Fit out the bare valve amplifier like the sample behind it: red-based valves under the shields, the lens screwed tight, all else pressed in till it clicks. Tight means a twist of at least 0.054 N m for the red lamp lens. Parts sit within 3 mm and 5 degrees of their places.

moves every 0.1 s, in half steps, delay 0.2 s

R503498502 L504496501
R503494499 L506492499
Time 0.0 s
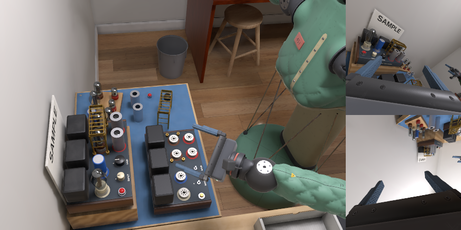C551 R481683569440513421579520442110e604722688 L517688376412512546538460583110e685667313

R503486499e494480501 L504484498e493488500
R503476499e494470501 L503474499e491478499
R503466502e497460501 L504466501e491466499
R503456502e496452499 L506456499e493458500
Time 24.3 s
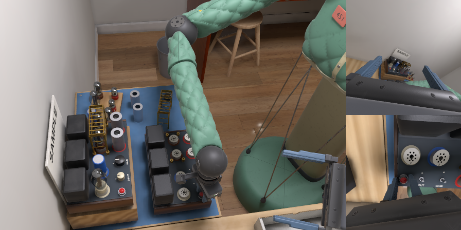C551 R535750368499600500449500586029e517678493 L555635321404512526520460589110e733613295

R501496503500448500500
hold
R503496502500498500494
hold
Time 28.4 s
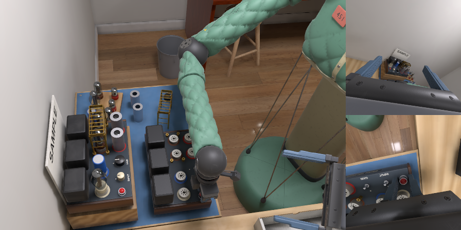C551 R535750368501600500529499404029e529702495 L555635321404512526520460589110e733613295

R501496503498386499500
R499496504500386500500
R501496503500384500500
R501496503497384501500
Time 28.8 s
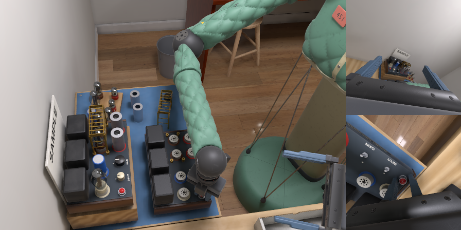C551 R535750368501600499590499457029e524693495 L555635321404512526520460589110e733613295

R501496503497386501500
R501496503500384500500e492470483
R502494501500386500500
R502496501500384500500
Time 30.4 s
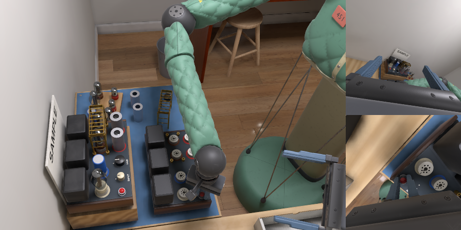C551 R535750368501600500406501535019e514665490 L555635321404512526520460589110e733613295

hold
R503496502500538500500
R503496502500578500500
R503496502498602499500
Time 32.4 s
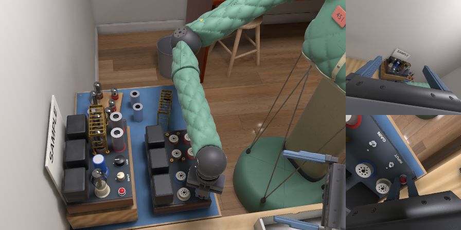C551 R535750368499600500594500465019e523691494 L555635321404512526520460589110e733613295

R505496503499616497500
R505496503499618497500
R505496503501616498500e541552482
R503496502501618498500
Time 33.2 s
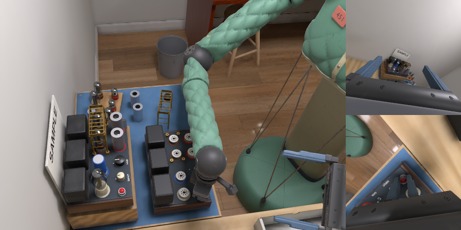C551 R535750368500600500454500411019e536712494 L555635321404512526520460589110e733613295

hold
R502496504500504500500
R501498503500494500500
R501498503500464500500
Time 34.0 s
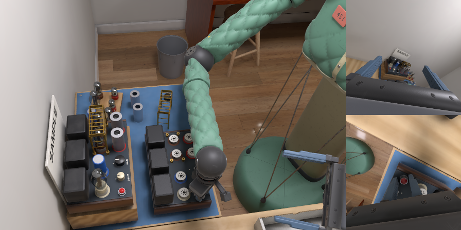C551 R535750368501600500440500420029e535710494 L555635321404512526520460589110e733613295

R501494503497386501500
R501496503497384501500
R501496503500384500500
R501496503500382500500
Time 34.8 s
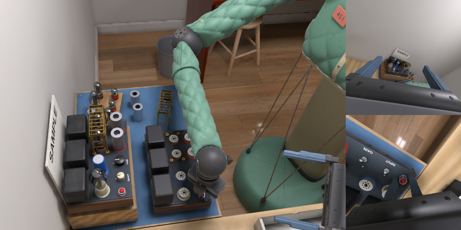C551 R535750368501600500585500447029e522690494 L555635321404512526520460589110e733613295

R502496504499388502500
R502494501497384501500
R501498503498384499500
R501496503500384500500
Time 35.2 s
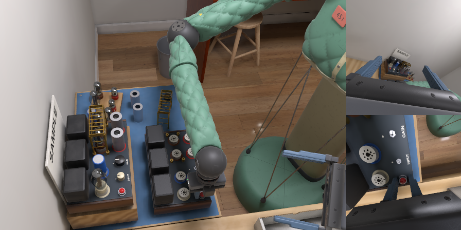C551 R535750368500600500596500529029e519682493 L555635321404512526520460589110e733613295

R501496503500384500500
R502496501500384500500
R502496501500384500500
R501496503498386499500e500482483
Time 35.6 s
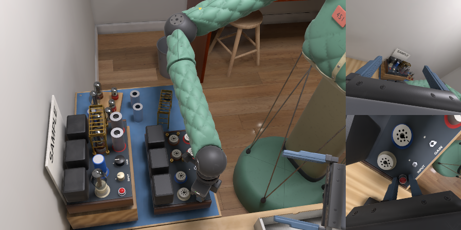C551 R535750368500600500543500590029e516674492 L555635321404512526520460589110e733613295

R501496503498382499500
R501496503500384500500
R501496503499386502500
R501496503500394500500
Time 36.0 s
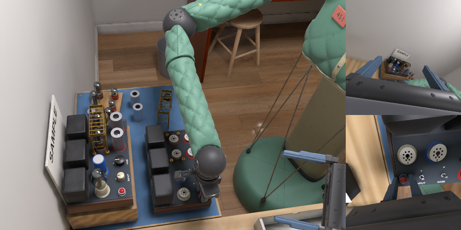C551 R535750368501600500461501592029e515668491 L555635321404512526520460589110e733613295

R502496504500406500487
R502496504500446500500
R501496503498480499500
hold
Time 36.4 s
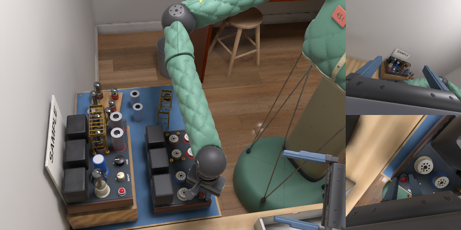C551 R535750368500600500408500539029e514663489 L555635321404512526520460589110e733613295

R502496501500500500500
hold
R502496501500500500495
hold
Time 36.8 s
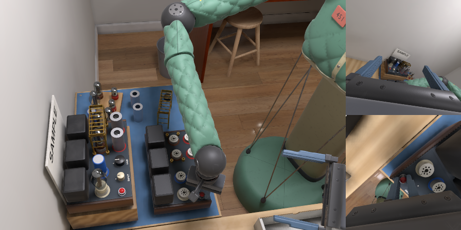C551 R535750368500600500405500530019e513663489 L555635321404512526520460589110e733613295

hold
R504496501498538499500
R504496501498578499500
R504496501498602499500
R503496499498610499500
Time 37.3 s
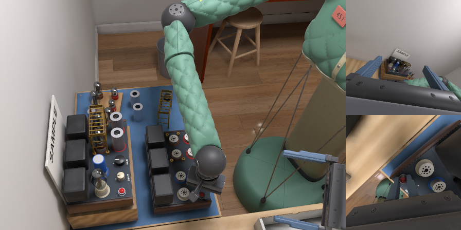C551 R535750368501600500408500539019e513663489 L555635321404512526520460589110e733613295

R503496499498618499500e514542497
R503496499498618499500
R503496499498620499500
R503496499498618499500
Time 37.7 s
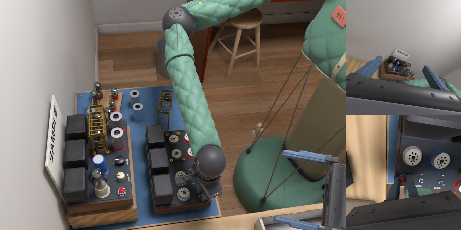C551 R535750368500600500460500592019e514668491 L555635321404512526520460589110e733613295

R503496499498616499500
R502496501498618499500
R502496501498618499500
R502496501498620499500
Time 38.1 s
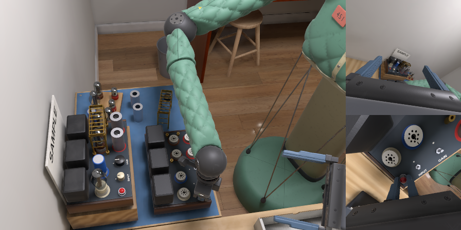C551 R535750368500600499542500591019e516675492 L555635321404512526520460589110e733613295

R502496501498616499500
R503496502498616499500
R503496502498616499500e524550493
R503496502501616498500
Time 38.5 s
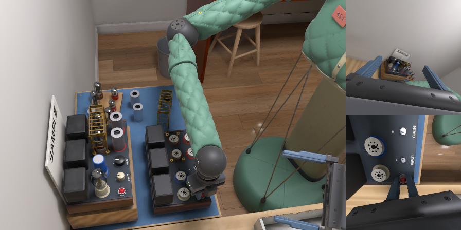C551 R535750367500600499596501528019e519682494 L555635321404512526520460589110e733613295

R503496502499616497500
R503496502498616499500
R503496502498616499500
R503496502499610497500
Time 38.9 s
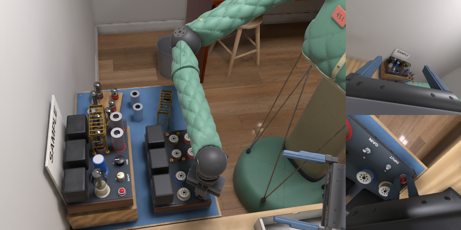C551 R535750368499600499585500447019e522691494 L555635321404512526520460589110e733613295

R503496502499586497500
R501498503499466502500
hold
hold
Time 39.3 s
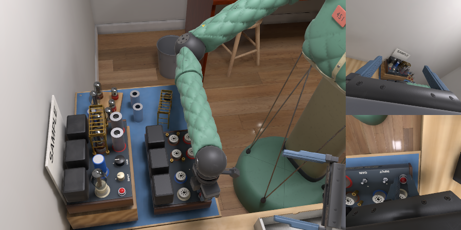C551 R535750368500600500526500403020e527699495 L555635321404512526520460589110e733613295

hold
L505494503
R499498502500508500500
R499498502500520500500
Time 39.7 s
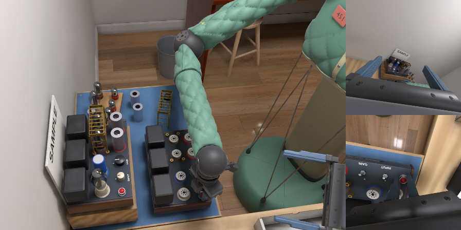C551 R535750368499600499553500415019e525695495 L555635321404512526520460589110e733613295

R499498502500532500500
R501498503500536500500
R501498503499532502500
hold
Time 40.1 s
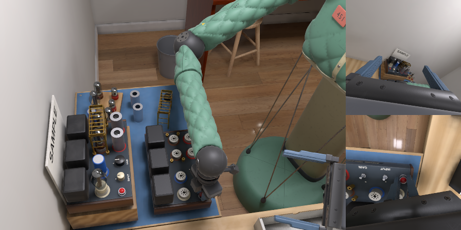C551 R535750368499600500542500409019e525696495 L555635321404512526520460589110e733613295

R501498503500506500500
hold
hold
R501498503500508500500
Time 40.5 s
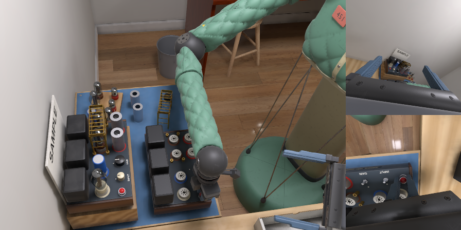C551 R535750368499600500529500404019e526698495 L555635321404512526520460589110e733613295

R501498503500516500500
R501498503500520500500
R501498503500518500500
R501498503500512500500
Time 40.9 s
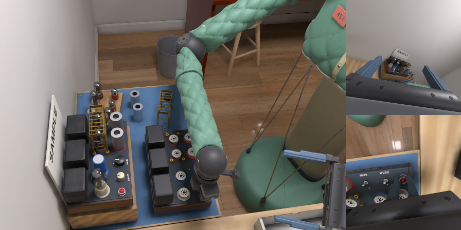C551 R535750368499600500524500403019e527698495 L555635321404512526520460589110e733613295

hold
hold
R501498503500500500513
hold
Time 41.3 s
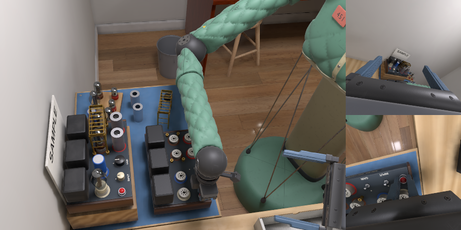C551 R535750368499600500516500401019e527699494 L555635321404512526520460589110e733613295

hold
hold
hold
hold
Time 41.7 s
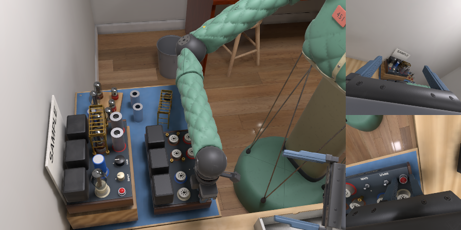C551 R535750368499600500516500401032e527699494 L555635321404512526520460589110e733613295

hold
R502482501
R501464503
R495436514499492502500
R487420530499482502505
R469420556493460507500
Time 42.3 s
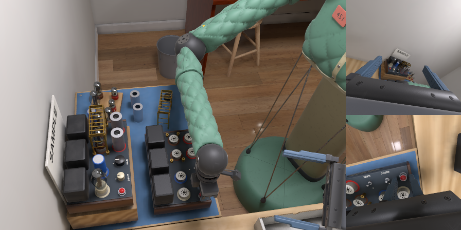C551 R535745368499600500516500401032e527698494 L555635321404512526520460589110e733613295

R451432583485438514500e455458595
R438456601481424528500e457462630
R433476605477418540500
R434490607485418543500
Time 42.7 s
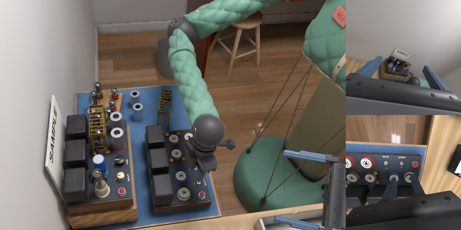C551 R527731381492599491548496413037e519690507 L555635321404512526520460589110e733613295

R433494612500418543500
R437496614514418536500
R435498620525418531500
R436498619531420526500e493424599
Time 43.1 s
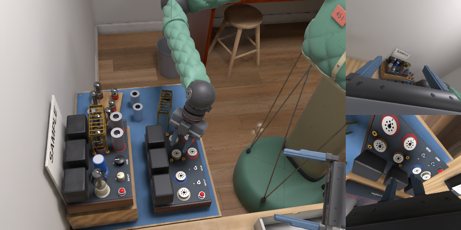C551 R513729404473593474589514456037e512680540 L555635321404512526520460589110e734613295

R434498625535418526500
R438496622535420524500
R436498626537420523500
R435498623537420520500
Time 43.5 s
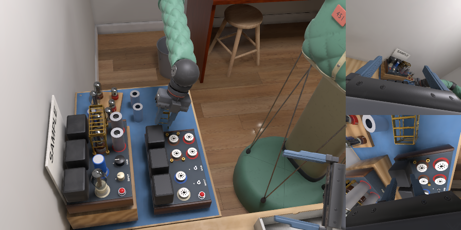C551 R499729429469592477592536517037e511664564 L555635321404512526520460589110e734613295

R438498620538420516500e519444576
R444498614538422504500e516442562
R449498610540424491500
R456502603535430480500
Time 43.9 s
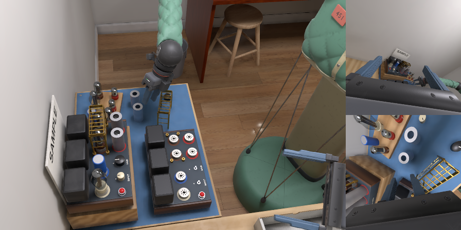C551 R486729454468593484560533573037e515651584 L555635321404512526520460589110e734614295

R459504598529432471500
R462510595525434471500
R461520589517434475500
R466534581510442482500
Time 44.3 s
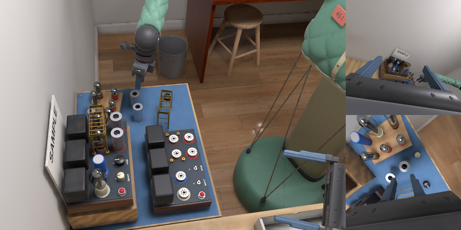C551 R476730475488599495518507598037e519643595 L555635321404512526520460589110e734614295

R476542556506460492500
R486540531503476499500e497510493
R494526513
R499510504
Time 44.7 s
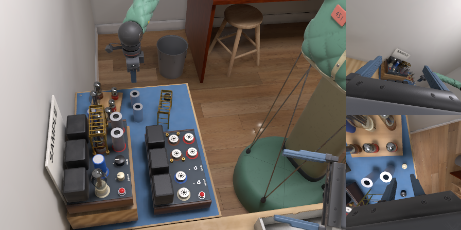C551 R470738490500600500482500598037e522643599 L555635321404512526520460589110e734614295

R502504501500500500500
hold
hold
R502508501
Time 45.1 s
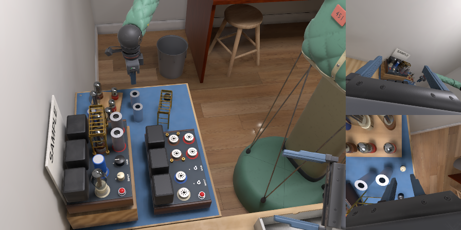C551 R469741490500600500480500598037e522644599 L555635321404512526520460589110e734614295

R502524501
R500546500
R500564500
R500570500
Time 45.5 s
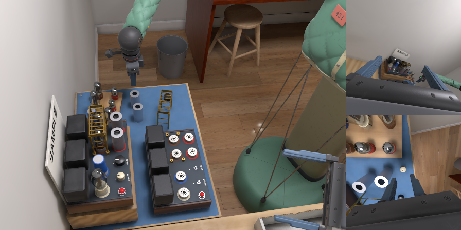C551 R469744490500600500480500598037e521645598 L555635321404512526520460589110e734614295

R501564503
R501550503e489520473
R503536502 L505494503
R502518501
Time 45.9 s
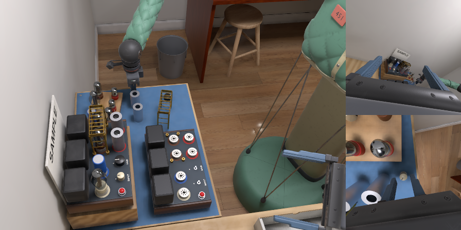C551 R469759490500600500480500598037e520651595 L555635321404512526520460589110e734614295

R501508503
hold
R501498503
R503498502500500500474
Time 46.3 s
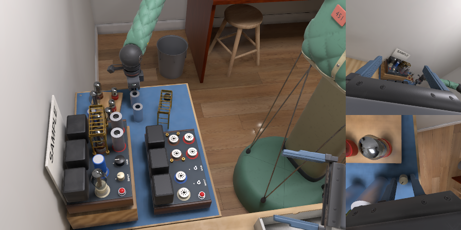C551 R469763490500600500480500598037e520652593 L555635321404512526520460589110e733614295

hold
R501498503
hold
hold
hold
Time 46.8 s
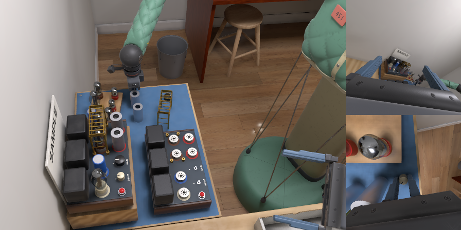C551 R469763490500600500480500598021e520652593 L555635321404512526520460589110e733614295

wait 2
R502482501
R502462501
R504430498500502500500
R507406490500506500500
R519390469500518500500
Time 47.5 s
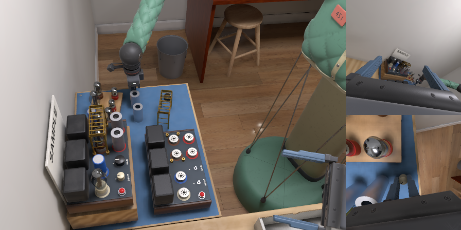C551 R469760490499600500480500598021e520651594 L555635321404512526520460589110e733614295

R531388448498534503500e487466484
R543412423493548510500e481474470
R551438404489558517500
R558462390483566518500
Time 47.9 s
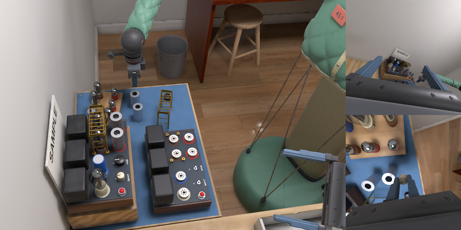C551 R472739484498600499493500600021e520644595 L555635321404512526520460589110e734614295

R563476383479570517500
R565484387477570509500
R568484387478570500500e469528411
R567484388480570494500e469526404
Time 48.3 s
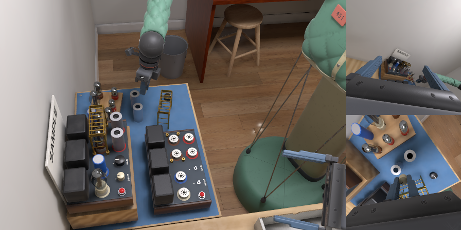C551 R484729461484598493538513592021e515644586 L555635321404512526520460589110e733614295

R569484385482570490500
R569484385482570488500
R569482385482570488500
R570484388485570487500
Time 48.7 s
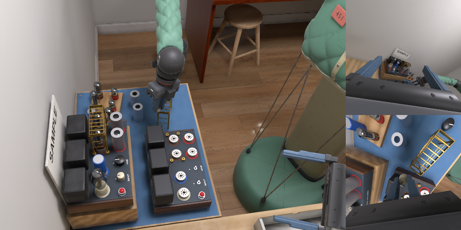C551 R498726437482598488577522560021e509650568 L555635321404512526520460589110e733614295

R570484390489568485500e491536375
R571486393497568479500e495530366
R573486390505570475500e502530351
R572498392511572476500e511534345
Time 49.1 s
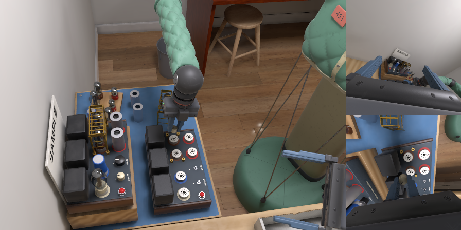C551 R512724412485598486598517512021e506658545 L555635321404512526520460589110e733614295

R569514399514568480500
R558540416509556487500
R542560439505542493500
R523566470501524498500
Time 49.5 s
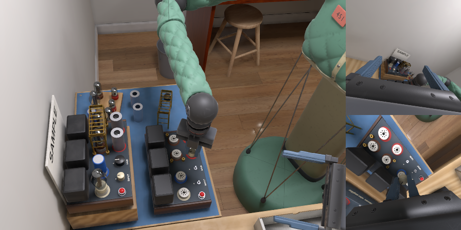C551 R527724389498600498593501463021e508664515 L555635321404512526520459589110e733613295

R510556490499510502500
R503534499
R501516503
R501502503500500500500
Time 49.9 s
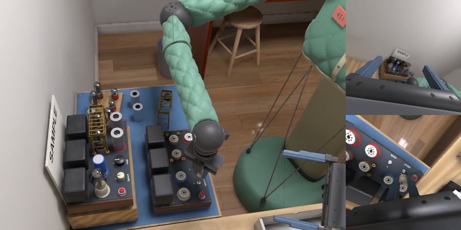C551 R533737380500600501583500444021e512672505 L555635321404512526520460589110e733613295

hold
hold
hold
L505494503
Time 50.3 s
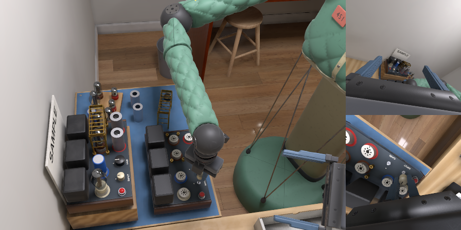C551 R533739380500600500583500444021e513674504 L555635321404512526520460589110e733613295

hold
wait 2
R502508501
R502520501
R502528501
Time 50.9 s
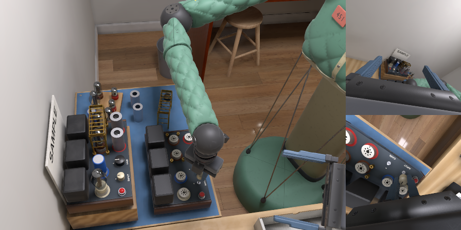C551 R533739380500600500583500444021e513674504 L555635321404512526520460589110e733613295

R501526503
R501518503498500499500
R501510503
R501504503
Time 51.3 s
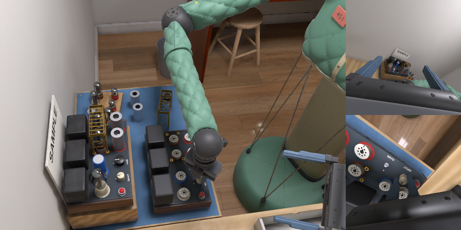C551 R533745379500600501583500444021e514676504 L555635321404512526520460589110e733613295

R502502501
R501502503
R501502503
hold
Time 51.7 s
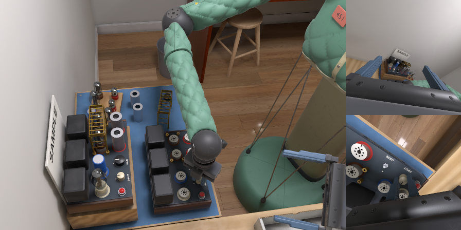C551 R533747379501600500583499444021e514677504 L555635321404512526520460589110e733613295

hold
hold
R501502503
R501506503
R501510503
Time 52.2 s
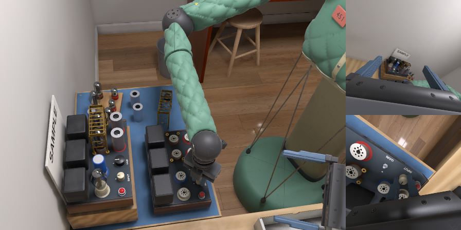C551 R533748379501600500583499444021e514678504 L555635321404512526520460589110e733613295

R501510503
R501512503
R501516503
R501522503
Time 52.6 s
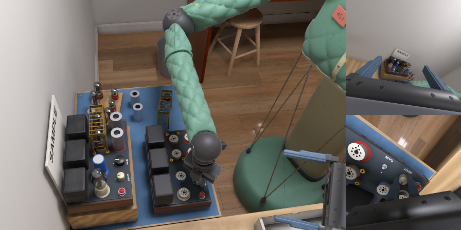C551 R533749379501600500583499444021e514678504 L555635321404512526520460589110e733613295

R501526503
R501526503
R501524503
R501516503
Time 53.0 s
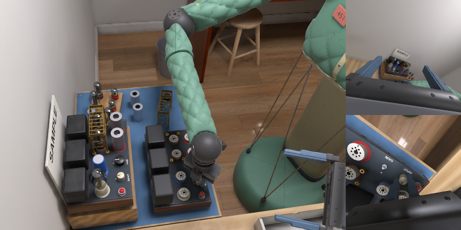C551 R533749379501600500583499444021e515679504 L555635321404511526520460589110e733613295

R501506503
R501500503
R501496503
R501494503
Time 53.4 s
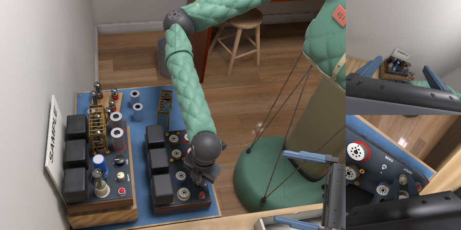C551 R533749379501600500583499444021e515679504 L555635321404512526520460589110e733613295

hold
hold
hold
R502496504
